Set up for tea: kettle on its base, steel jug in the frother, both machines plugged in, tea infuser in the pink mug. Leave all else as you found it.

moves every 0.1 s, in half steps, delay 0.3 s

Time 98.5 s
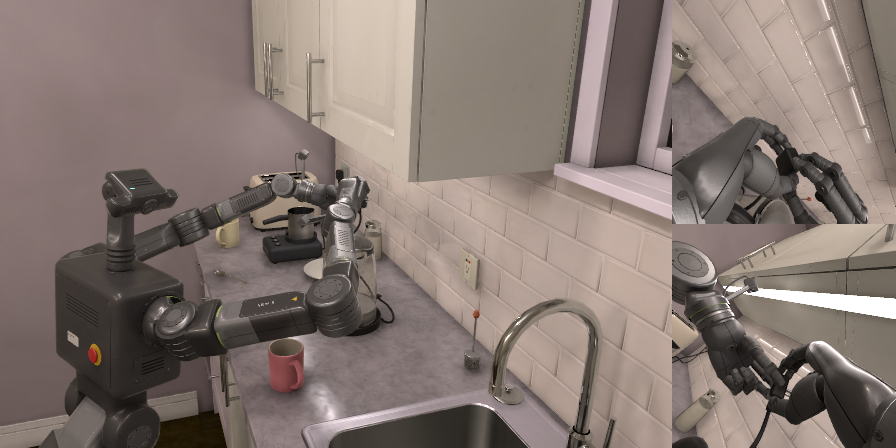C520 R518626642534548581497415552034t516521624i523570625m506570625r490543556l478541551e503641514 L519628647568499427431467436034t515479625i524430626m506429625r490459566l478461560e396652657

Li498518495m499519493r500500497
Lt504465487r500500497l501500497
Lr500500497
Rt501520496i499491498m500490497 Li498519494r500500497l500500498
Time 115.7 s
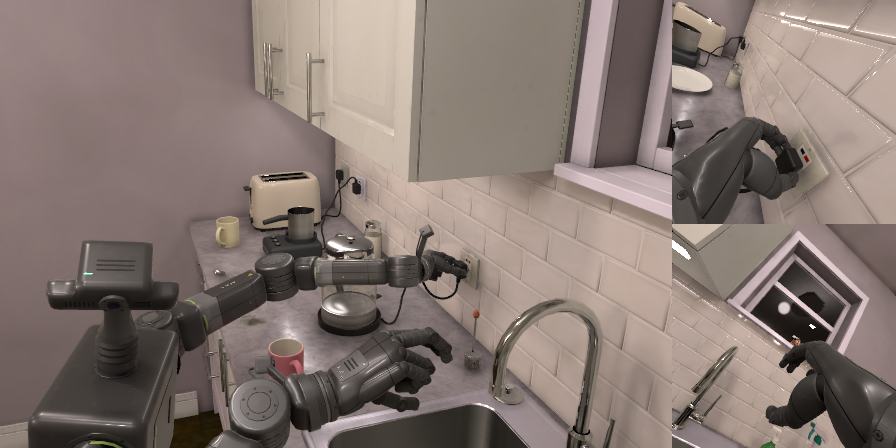C520 R534614413580551531547414519060t515509624i524584626m506584625r490540566l478539560e448643330 L581657597590536523525500403030t516477624i523432625m506432625r490457556l478458551e469654576

L502496501
L509496502500502500500
L516496506t502465487i499517495
L522496508501504498500
L525496508
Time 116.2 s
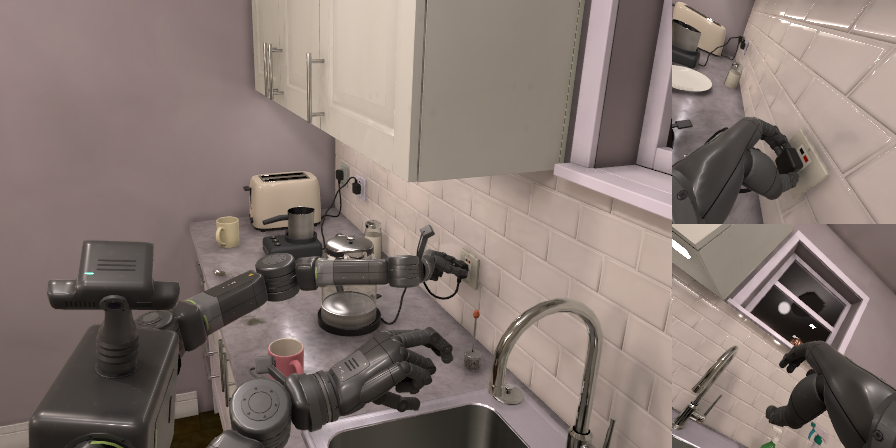C520 R534615413580551531547414519060t515509624i524584626m506584625r490540566l478539560e448643330 L582657598590536523525500403030t516477624i523432625m506432625r490457556l478458551e469654576

L523496507t505464486i498517494m499517493
hold
hold
hold
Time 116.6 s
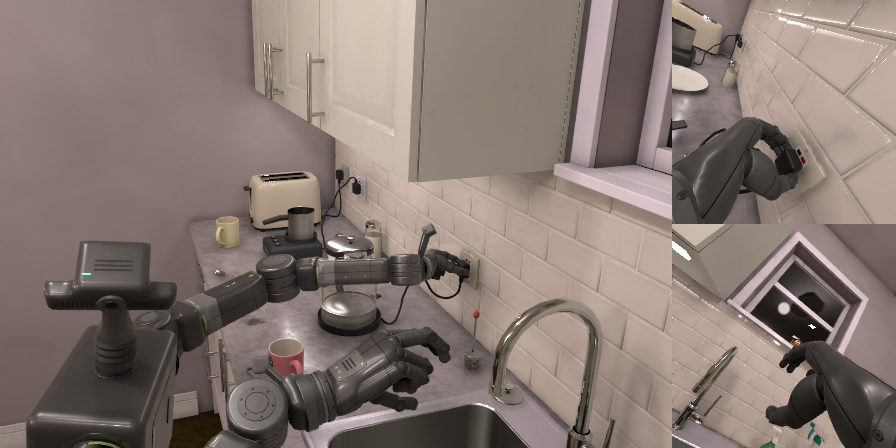C520 R533614413580551532547414519060t515509624i524584626m506584625r490540566l478539560e448643330 L583657599590536522524499403030t514478624i524433625m506433624r490457556l478458551e471654574

L519498503
hold
L513498500
L503498497e493492505
L495498496
L492496493
L492494493
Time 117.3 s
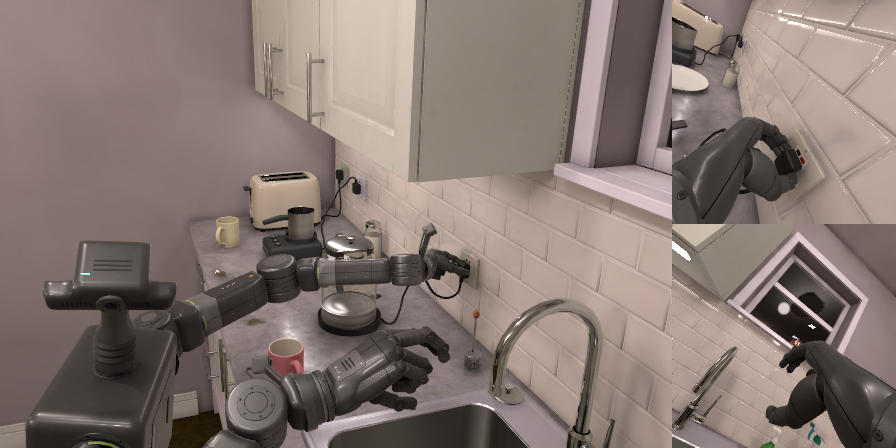C520 R533614413580551531547414519060t515509624i524584626m506584625r490540566l478539560e448643330 L583657598591536522524499403030t514478624i523433624m505433624r490457556l478458551e471654574

hold
L494494495t503465487m500518493
hold
hold
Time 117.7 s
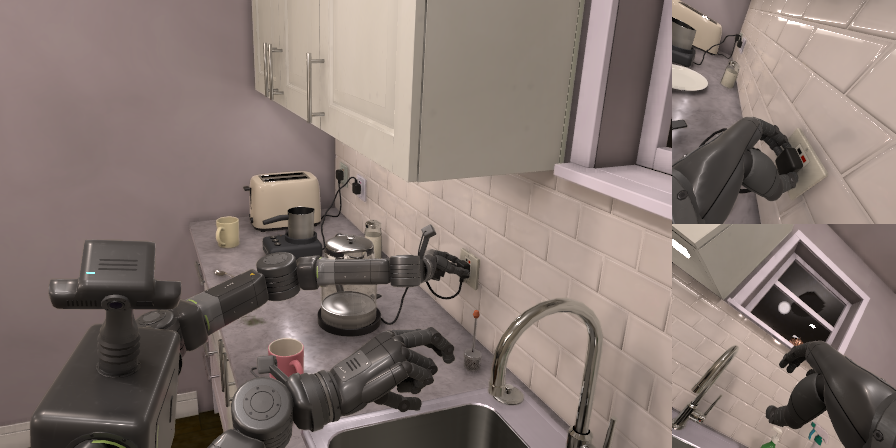C520 R535615413580551531547414519060t515509624i524584626m506584625r490540566l478539560e448643330 L583657598591536522524500403030t515477624i524432625m506432625r490457556l478458551e470653576

L495494496t501481496i499509498m500510497
Lt499500500i499500500m499500500
L497494497t500501500i500499500m499499500
L498496499t500501500i500499500m500499500
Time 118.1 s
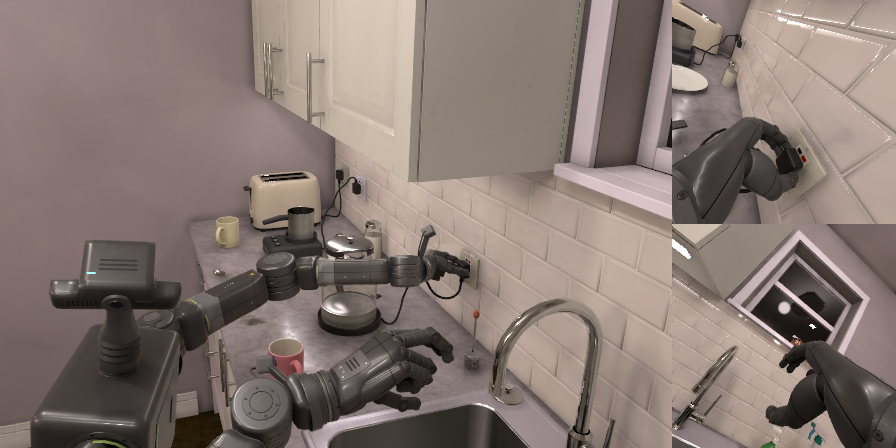C520 R534615413580551531547414519060t515509624i524584626m506584625r490540566l478539560e448643330 L583658598591536522524500403030t516477624i524432625m506432625r490457556l478458551e469653576

Lt500501499i500499499m500499499
L500498500t500502500i500498500m500498500
Lt500508500i500491500m500491500r500502504l500502503
L500498500t500509500i500489500m500489500r500501503
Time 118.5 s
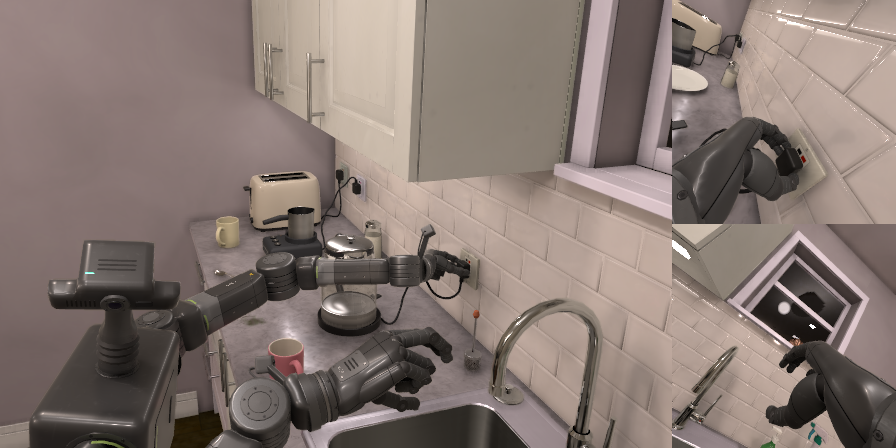C520 R534615413580551531547414519060t515509624i524584626m506584625r490540566l478539560e447643330 L583657598591536522523500403035t515479624i524430625m506430626r490457556l478458551e469653575

L494496500t500506500i500489500r500502507l501502506
L486492498i500492500m500497500r500500504l501500504
L462484491499500502500i500497500r500500504l501500502
L446478480499502504500i500501500r500500502l500500502
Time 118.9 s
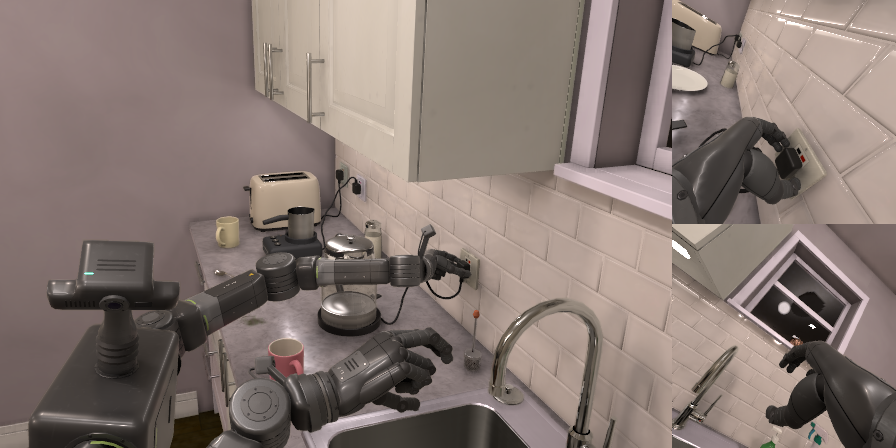C520 R534615413580551531547414519060t515509624i524584626m506584625r490540566l478539560e448643330 L583657598591536522523500403051t515487624i523422625m506420625r490458559l478460553e470653575

L452482451498506511500r500500502
L476496421495512522500i500502500l500500502e500480497
L502508399492514528500r500501501e524478476
L518516394491516532500r500501501e538480462
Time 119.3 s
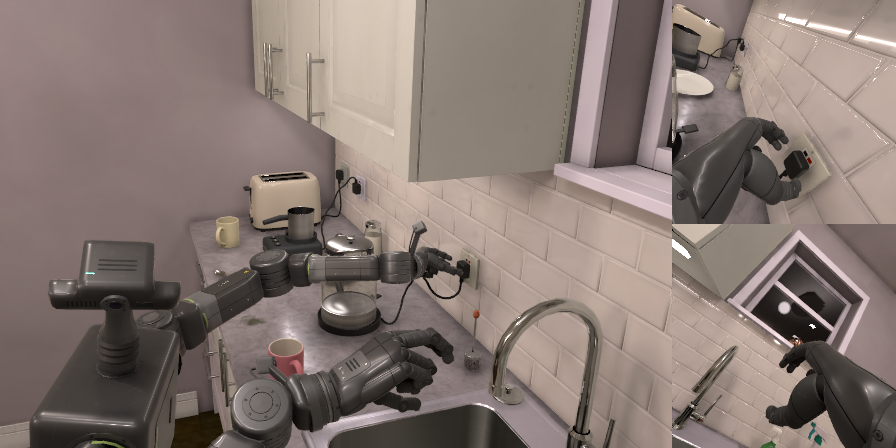C520 R534615413580551531547414519060t515509624i524584626m506584625r490540566l478539560e448643330 L576655595590538521523500403055t515488624i523417625m506419625r490459564l478460557e465653579

L519516395492514530500r500501501l501501501e545484454
L511512399494512529500e540480453
L503508413499510523500
L500504429501508517500
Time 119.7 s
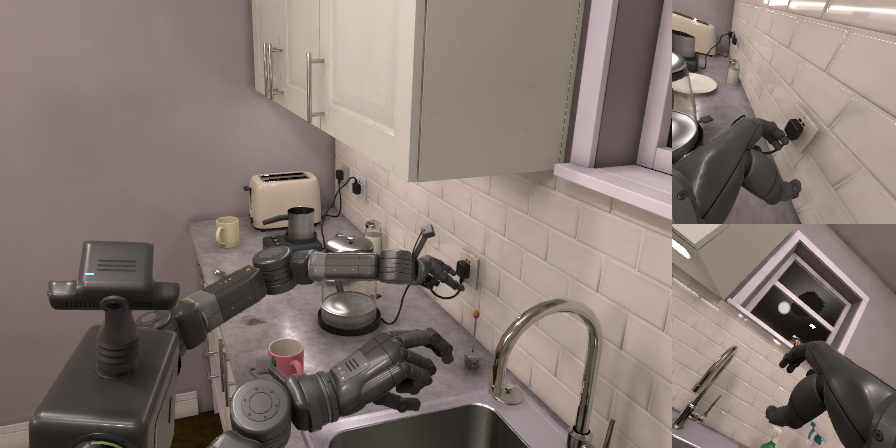C520 R534615413580551531547414519060t515509624i524584626m506584625r490540566l478539560e448643330 L577658576583555510513498401055t515488624i523418625m506419625r490459565l478460559e468649576

L502502449502506510500
L502502467
L499500486500502503500
hold
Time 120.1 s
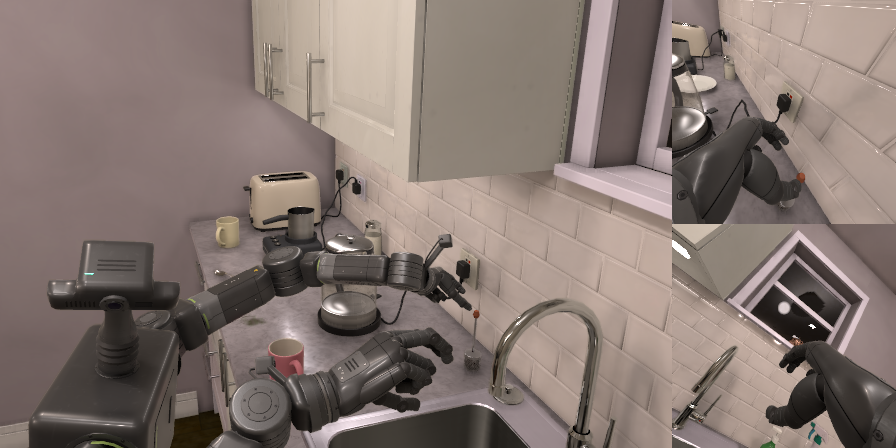C520 R534615413580551531547414519060t515509624i524584626m506584625r490540566l478539560e448643330 L577660559574567505507499400055t515488624i523418625m506419625r490460566l479461560e475646568

L497496500500500500500
hold
hold
L506510502t500495500i500505500m501505500
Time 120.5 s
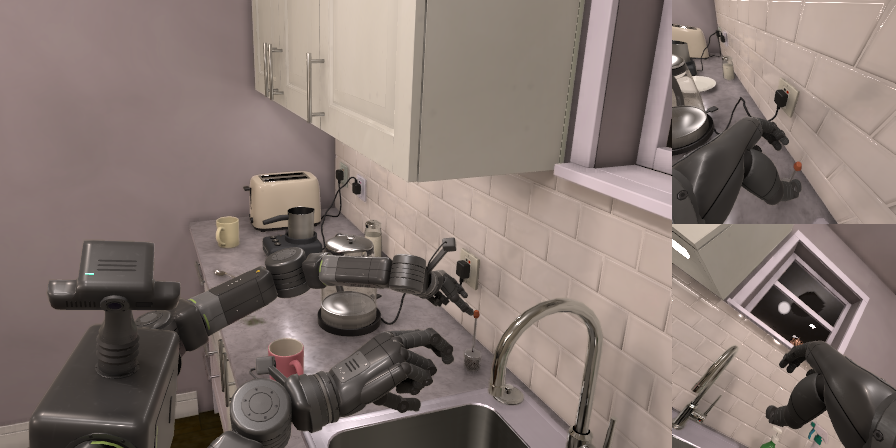C520 R534615413580551531547414519060t515509624i524584626m506584625r490540566l478539560e448643330 L578660556573568504506500400055t515488624i523418625m506419625r490460566l479461560e477646565

L513522503
L519530503t500495500i500505500m500505500
L519528503t500496500i500505500m500505500
L516522503t500496500m500505500
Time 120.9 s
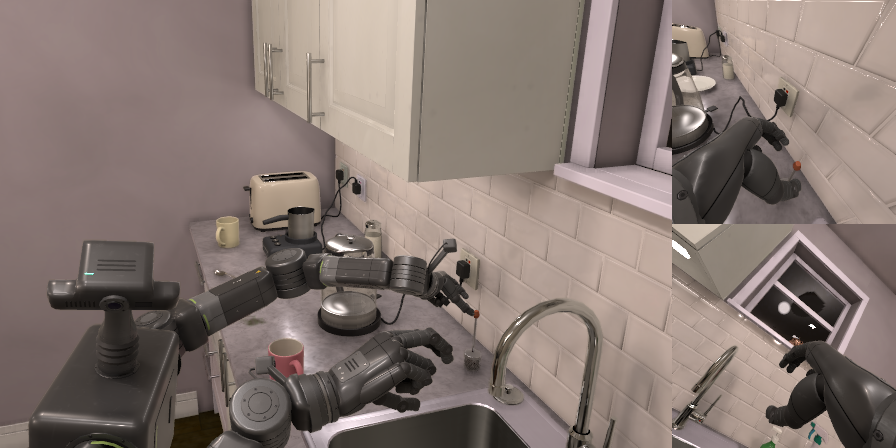C520 R534615413580551531547414519060t515509624i524584626m506584625r490540566l478539560e448643330 L578661556573568504506500400053t515487624i523420625m506420625r490460566l479461560e477646565

L511516502i500504500m500505500
Lt500496500i500504500m500505500
L500500500i500504500m500505500
Lt500496500i500504500m500505500
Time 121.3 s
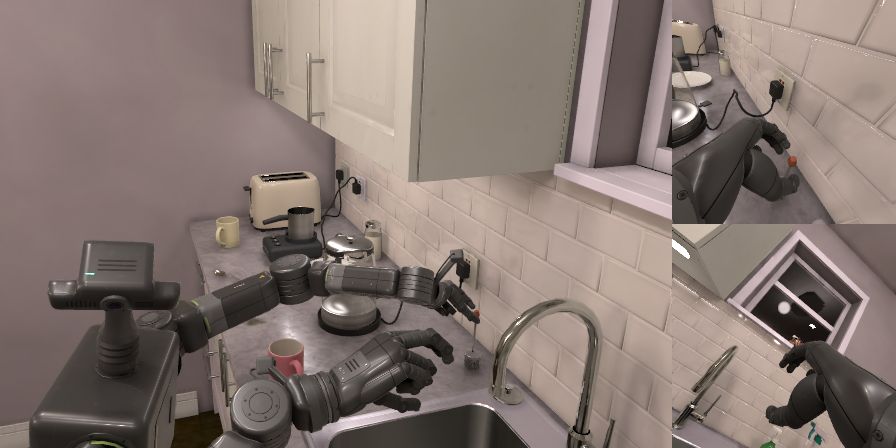C520 R534615413580551531547414519060t515509624i524584626m506584625r490540566l478539560e448643330 L583667556573568504506500400039t515481624i523427625m507428625r490460566l479461560e479649563

Lt500496500i500504500m500505500
Lt499496500i500504500m500505500
Lt499496500i500504500m500505500
Lt500496500i500504500m500505500
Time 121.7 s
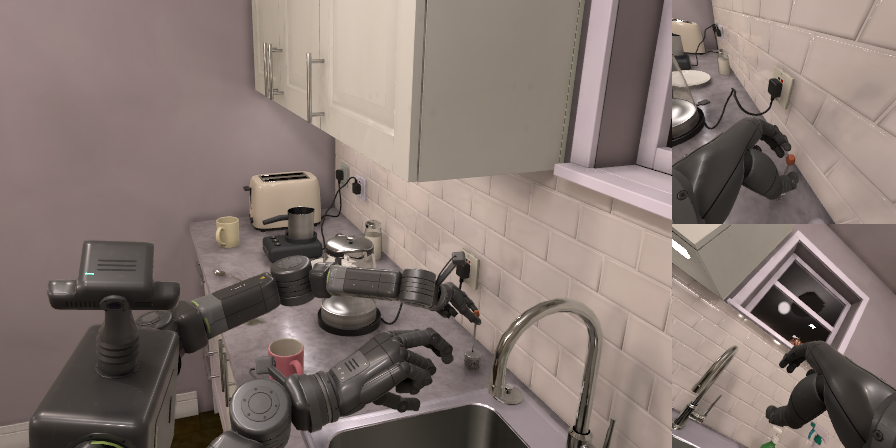C520 R534615413580551531547414519060t515509624i524584626m506584625r490540566l478539560e448643330 L583668556573568504506500400030t516478624i523431625m506433625r490460566l479461560e480650563

Lt500496500i500504500m500505500
Lt500496500i500504500m500506500
Lt500496500i500504500m500506500
Lt500496500i500504500m500506499
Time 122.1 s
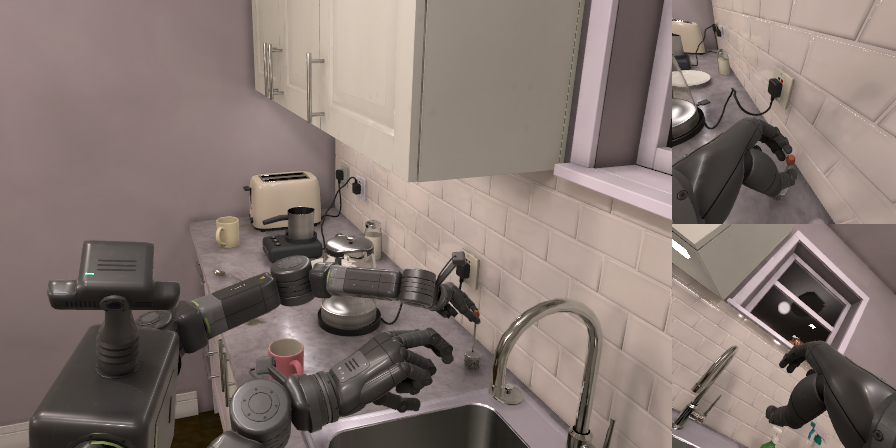C520 R534615413580551531547414519060t515509624i524584626m506584625r490540566l478539560e448643330 L583668556573568504506500400019t515472624i523437625m506440626r490460566l479461560e480650562

Lt500496500i500504500
Lt500495500m500503500
Lt500497499i500501499m500501499
Lt501493497i499503498m499502498r500500498l500499498
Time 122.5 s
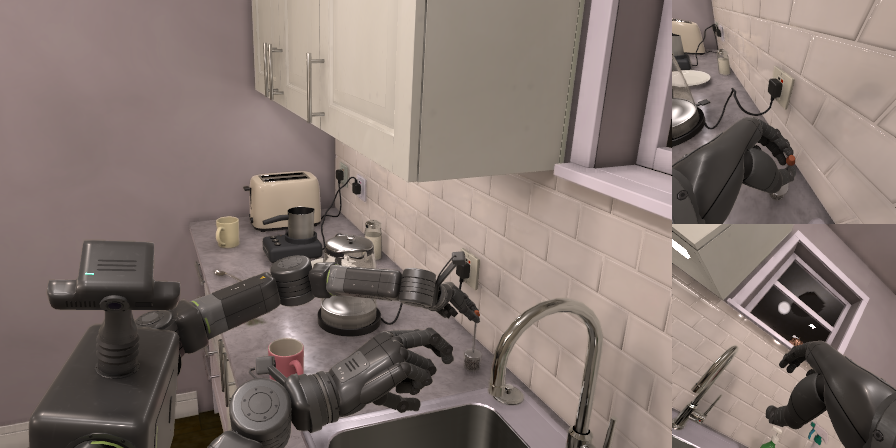C520 R534615413580551531547414519060t515509624i524584626m506584625r490540566l478539560e448643330 L583668556573568504506500400009t515468624i524441625m506448625r490460566l479461560e480650563

Lt501490496i499506497m499504497r500500497l501500497
Lt501494498i499504499m500502499l501500497
L497488500t501496499i499505499r500500497l501500497
L496468502r500500497e498478496
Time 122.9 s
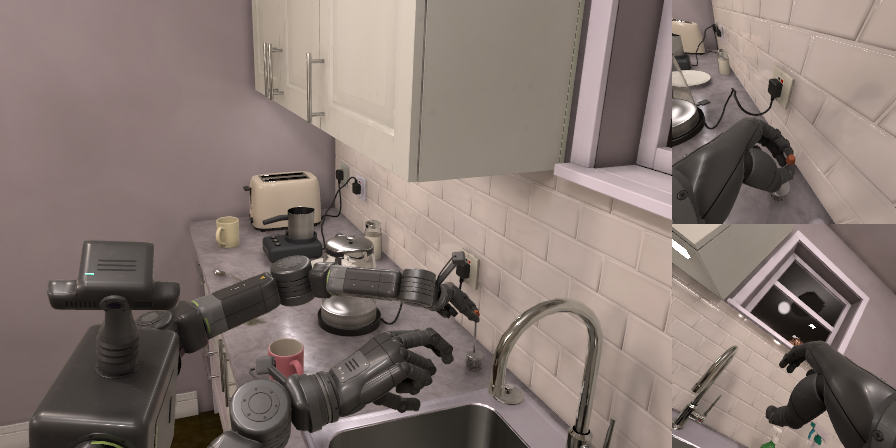C520 R534615413580551531547414519060t515509624i524584626m506584625r490540566l478539560e448643330 L583668556573568504506500400005t515466624i524441625m506450624r490460565l479461558e480650563

L480450499500506500500i499507498r500500497l500500498
L449442495500516500500t501495499r500500497l500500498
L417448495500528500500
L397456493500536500500t502494499m500501500r500499498l500499498
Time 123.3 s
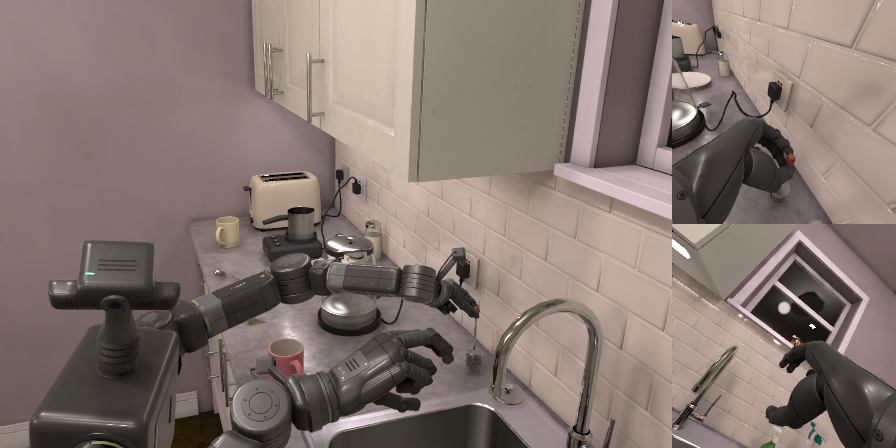C520 R534615413580551531547414519060t515509624i524584626m506584625r490540566l478539560e448643330 L583666556573568504506500400004t515465623i524441626m506452623r490460561l480461555e480648562

L386466491500540500500t502493498e407502586
L383470489500542500500t502492498i498507498m500502500r499499498e401502581
L384470487499542502500t502491497l500499499
L383470486499542502500t502491497i498509497m500502499r499499499
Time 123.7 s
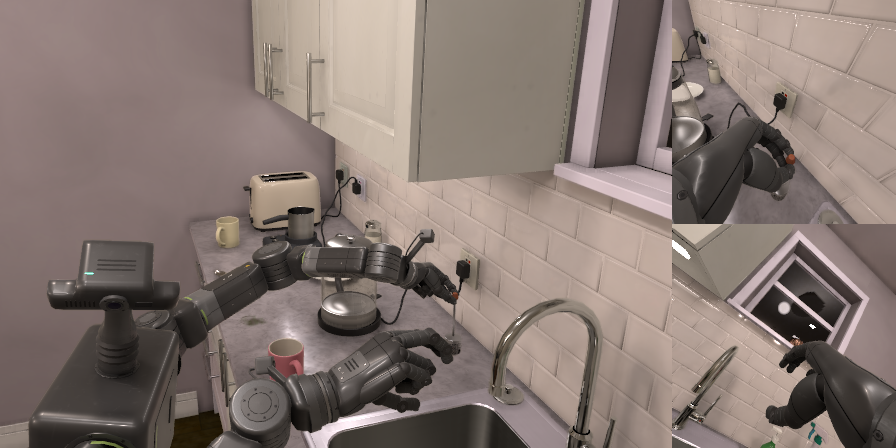C520 R534615413580551532547414519060t515509624i524584626m506584625r490540566l478539560e448643330 L567655554573568490487500401004t515465624i524441625m506452623r491460558l479460553e469645574

L383468486500542500500t502490497l500499499
L384470487500542500500t502491498r500498499l500499499
L385470486499542502500
L385470486499542502500
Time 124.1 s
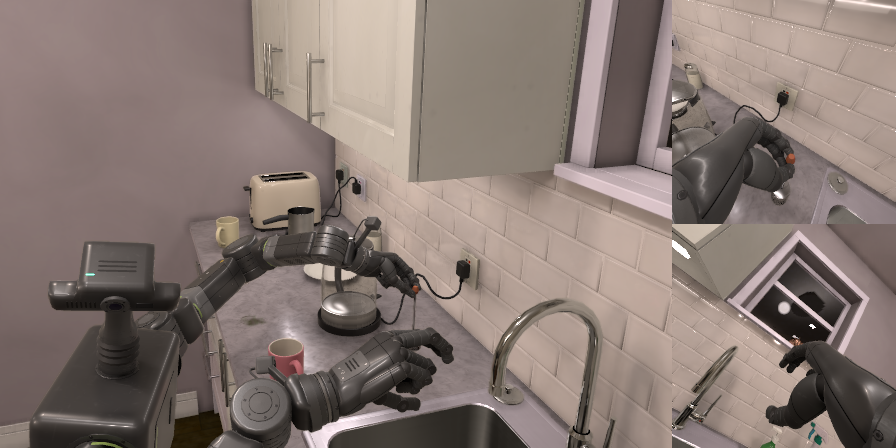C520 R534615413580551531547414519060t515509624i524584626m506584625r490540566l478539560e448643330 L547650551568568473463500407002t515464624i524441626m506453623r490459557l478459552e449647589

L385470486500542500500
L385470486500542500500
L387468484500544500500
L390468484499544502500
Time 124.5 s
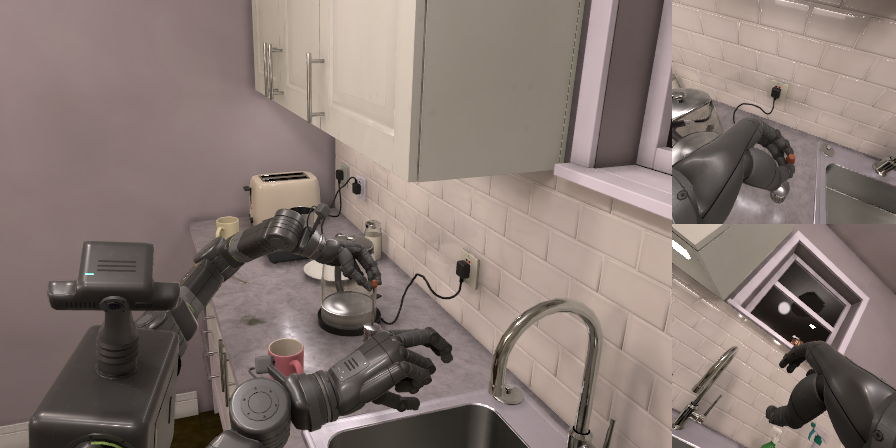C520 R534615413580551532547414519060t515509624i524584626m506584625r490540566l478539560e448643330 L524645548558568455439500421002t515464624i524441626m506454623r490457556l478458551e430652596

L390470484499542502500
L391472485500540500500
L401478486500538500500
L415490488500534500500
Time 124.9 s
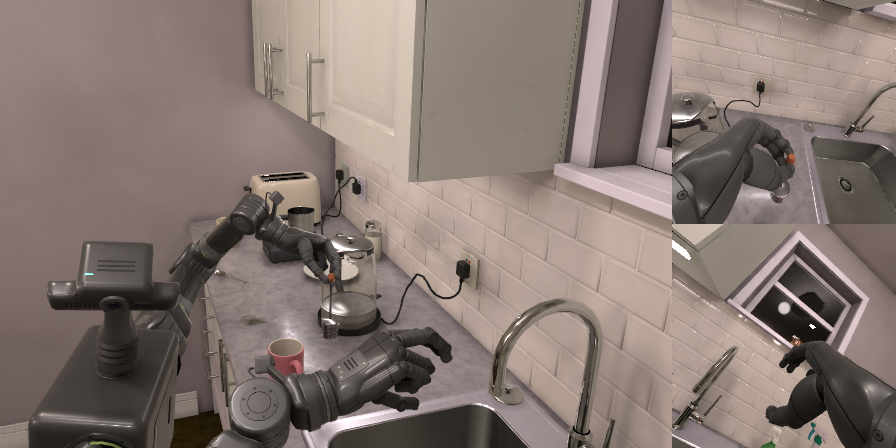C520 R534614413580551532547414519060t515509624i524584626m506584625r490540566l478539560e448643330 L501639544544568441419500441002t515464624i524441626m506454623r490457556l478458551e414657598

L443504493499524502500e467522498
L470516495e476520498
L491518498499506502500i498510496m499501500e484514500
Le492506501
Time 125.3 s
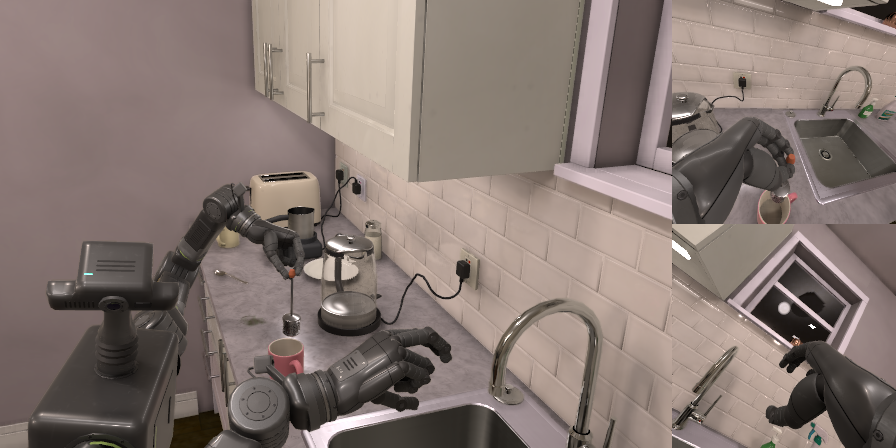C520 R534614413580551531547414519060t515509624i524584626m506584625r490540566l478539560e448643330 L481635541528568432407501462002t515464624i524441626m506454623r490457556l478458551e403662598

hold
hold
hold
L500500500
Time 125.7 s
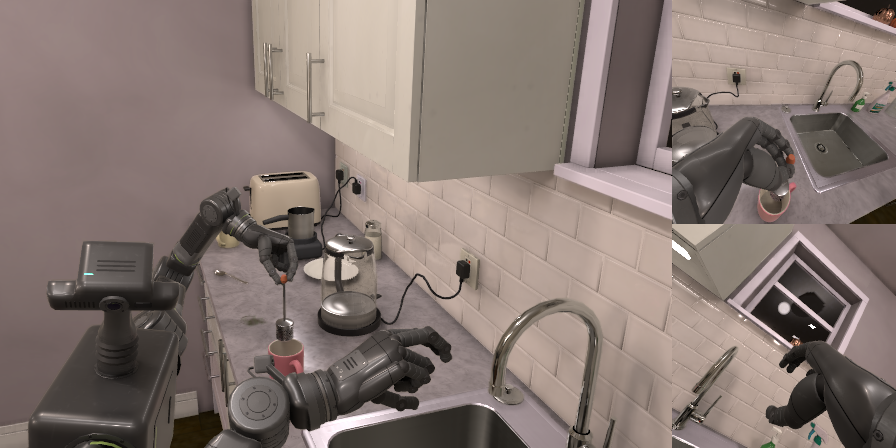C520 R534614413580551531547414519060t515509624i524584626m506584625r490540566l478539560e448643330 L477638541523567430405500468002t515465624i524441625m505454623r490457556l478458551e399665597

L500502500
L499516502
L499532504
L499556504
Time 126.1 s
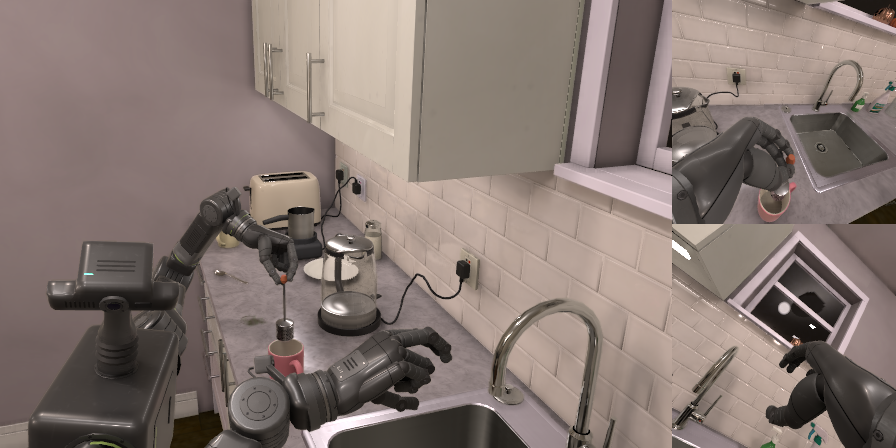C520 R534614413580551531547414519060t515509624i524584626m506584625r490540566l478539560e448643330 L476638541523568430405500468002t515465624i524441625m505454623r490457556l478458551e399665597

L499572502e448538481
L500580500t504490497i499509497
L500576500
L500568500
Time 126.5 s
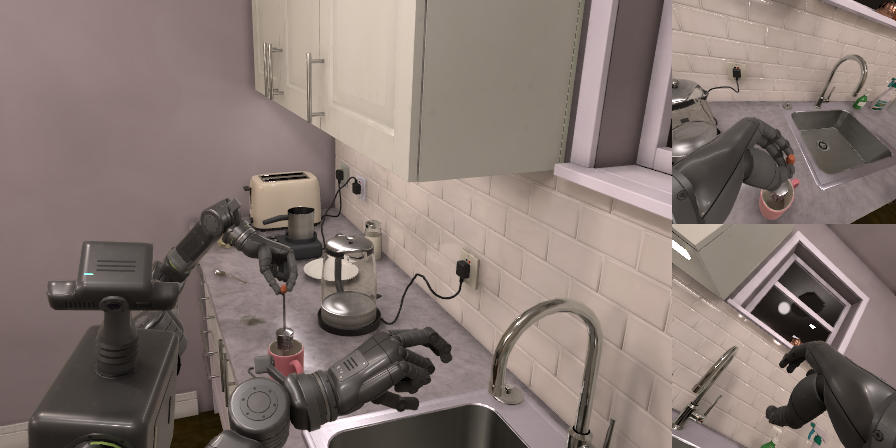C520 R534614413580551531547414519060t515509624i524584626m506584625r490540566l478539560e448643330 L476644542523568430405500468002t515465624i524441625m505454623r490457556l478458551e393668596

L500554500
L503536500
L503526500
hold
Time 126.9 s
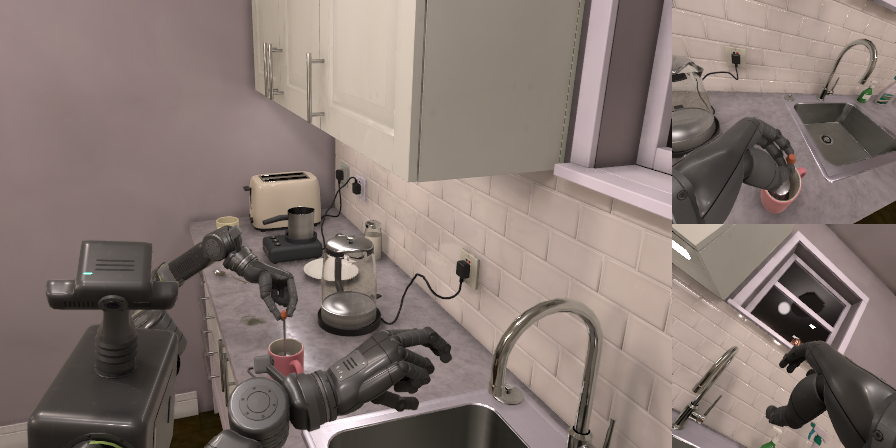C520 R534614413580551531547414519060t515509624i524584626m506584625r490540566l478539560e448643330 L476660542523567430405500468002t515464624i525441625m505454623r490457556l478458551e383675591

L500504500
hold
hold
hold
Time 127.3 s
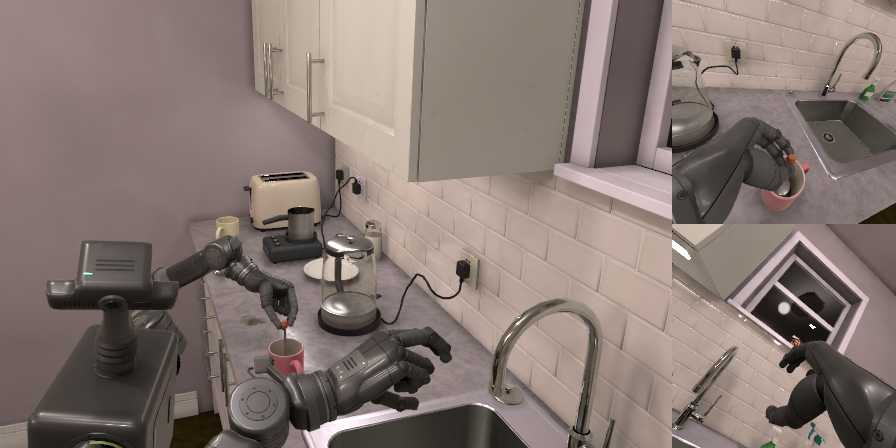C520 R534614413580551531547414519060t515509624i524584626m506584625r490540566l478539560e448643330 L476666542523567430405500468002t515464624i525441625m505454623r490457556l478458551e379677590

hold
L503498500
L506500500
hold
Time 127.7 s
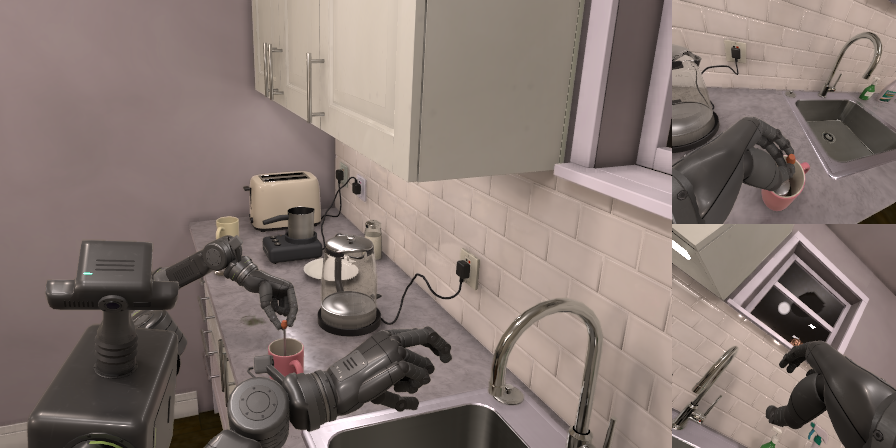C520 R534614413580551531547414519060t515509624i524584626m506584625r490540566l478539560e448643330 L476666542523568430405500468002t515464624i525441625m505454623r490457556l478458551e379677589

hold
hold
Lt503493498i498508498
Lt501498499i499503499
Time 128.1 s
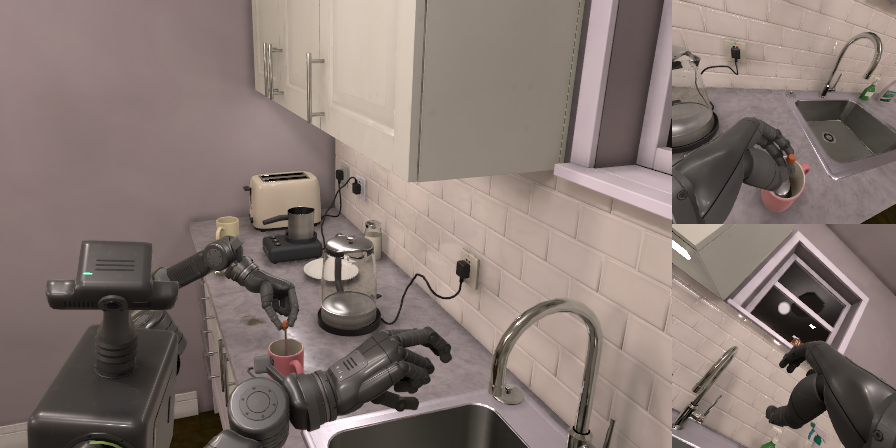C520 R534614413580551531547414519060t515509624i524584626m506584625r490540566l478539560e448643330 L476666542523568430405500468002t515464624i525441625m505454623r490457556l478458551e379676590

Lt500501500i500499500m500499500
Lt500501500m500498500
Lt500501500i500498500m500497500
Lt500502500i500498500m500497501
Lt500506500i500494500m500492501r500501501l500501501
